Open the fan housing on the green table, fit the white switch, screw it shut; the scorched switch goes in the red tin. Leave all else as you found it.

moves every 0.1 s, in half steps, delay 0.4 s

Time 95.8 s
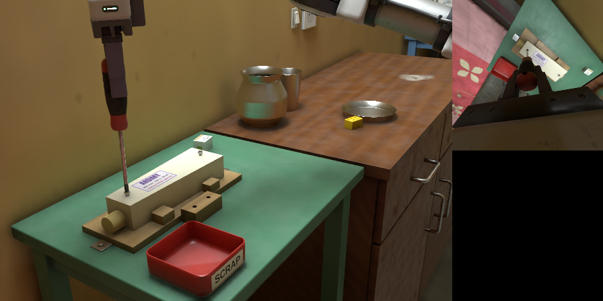C522 R461544415500600500474500596031e537514454

R496500496500624502500
R494500498500624502500
R494500500500624500500
R494500500500624500500
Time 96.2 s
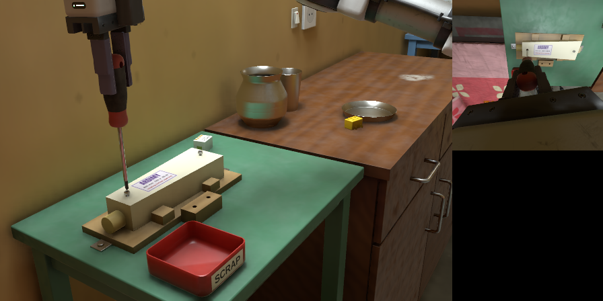C522 R461543414500600500554500584031e537511453

R494500502500624500500
R494500504500626500500
R494498504500626500500
R496500504502624500500
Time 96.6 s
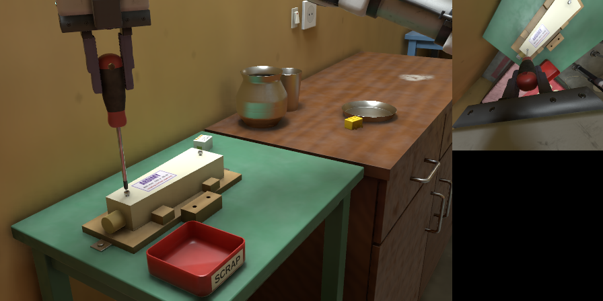C522 R460543413500600500597500524031e537509452

R498500504502624500500
R500500506502624500500
R500498506500624502500
R500500506500624502500
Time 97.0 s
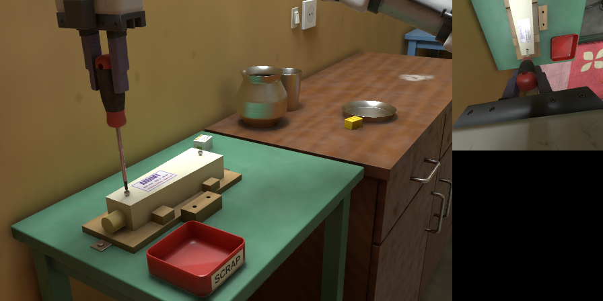C522 R459543414500600500581500441031e538507451

R502500506500624500500
R504500506500624498500
R506498506500624500500
R506502504502624500500e506498506
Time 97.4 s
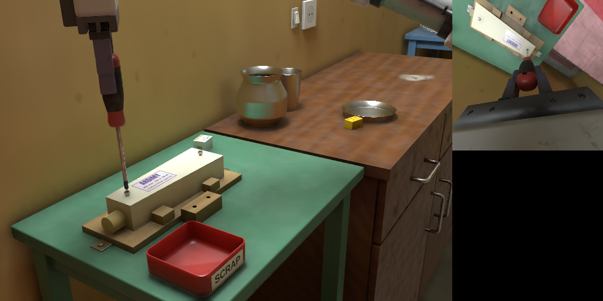C522 R458543415499600500496500400031e539503451

R506504502502616500500
R504512500500576500500
R502514500500524500500
R498512500500458500500
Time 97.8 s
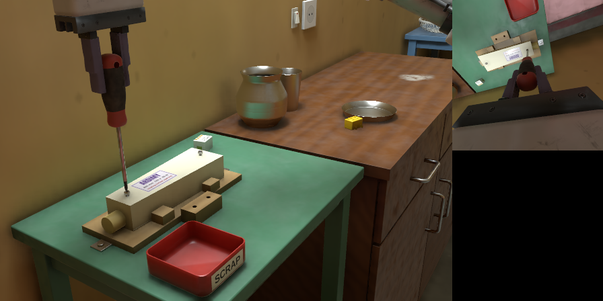C522 R459543416500600500421500438031e541501451

R494510500500408498500
R492510498500380498500
R494510498500374498500
R496510496500372500500
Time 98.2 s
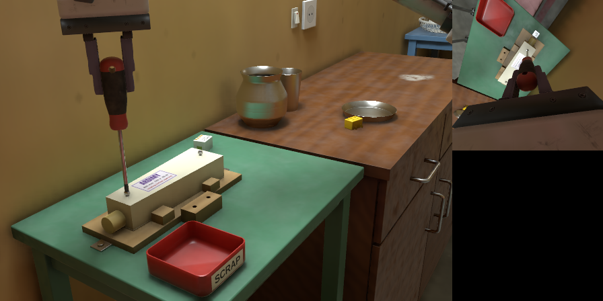C522 R460544416499600500403499474031e541501452

R496510496498374500500
R496510494500374500500
R498510494500374498500
R500510494500372498500
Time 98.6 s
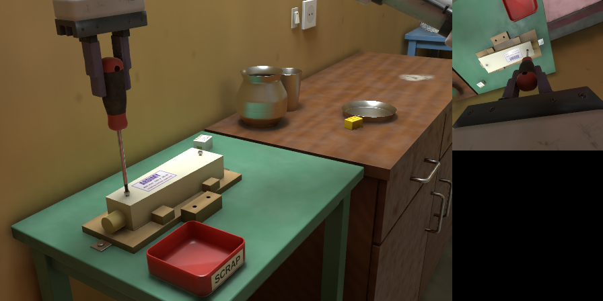C522 R459544415500600500451500413031e539505451

R500510496498372498500
R502510496498374500500
R504510496498374500500
R504510498498374500500
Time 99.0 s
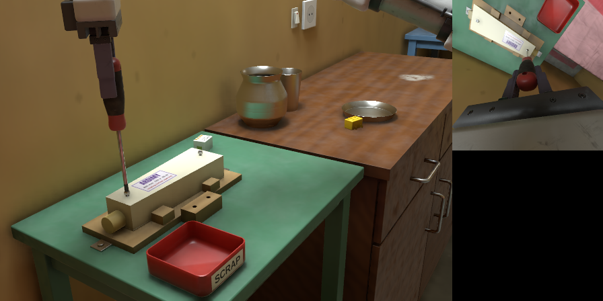C522 R459544414500600501535501406031e538508451

R504510498498374498500
R504510500500374498500
R506510500500372498500
R506508502498372498500
